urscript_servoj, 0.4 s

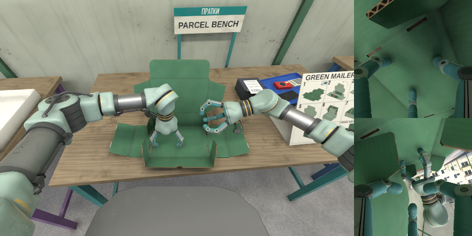R joints 57 47 -68 89 -66 63 49, 511 -103 120, 1 91 -41, -62 33 72, 43, tips 0 -30 133, 26 14 133, -26 14 133. L joints 75 18 -91 91 -136 101 42, 490 39 17, 0 -1 -100, 100 -1 0, 89, tips 0 52 146, 47 -27 145, -44 -27 146. Torso joints 356. Base. Head 0 48. Camera 101 -2 589, 67 0 -74, 0 -100 0
servoj([0.9972, 0.8249, -1.1822, 1.5555, -1.1589, 1.0948, 0.8609]) # right
rq_move(178) # right
set_thumb([0.000, -0.030, 0.133]) # right
set_index([0.026, 0.014, 0.133]) # right
set_middle([-0.026, 0.014, 0.133]) # right
servoj([1.3078, 0.3117, -1.5885, 1.5883, -2.3660, 1.7661, 0.7356]) # left
rq_move(96) # left
set_thumb([0.000, 0.052, 0.146]) # left
set_index([0.047, -0.027, 0.145]) # left
set_middle([-0.044, -0.027, 0.146]) # left
set_torso([0.356])
set_base([0.000, 0.000, 0.0000])
set_head([-0.0003, 0.8380])

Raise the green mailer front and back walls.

servoj([0.9462, 0.8347, -1.1745, 1.5841, -1.1619, 1.0671, 0.7837]) # right
rq_move(176) # right
set_thumb([0.000, -0.031, 0.133]) # right
servoj([1.2809, 0.3173, -1.5885, 1.5800, -2.3754, 1.7377, 0.7367]) # left
rq_move(97) # left
set_thumb([0.000, 0.052, 0.147]) # left
set_index([0.045, -0.026, 0.147]) # left
set_middle([-0.044, -0.026, 0.147]) # left
set_base([0.000, 0.000, 0.0003])
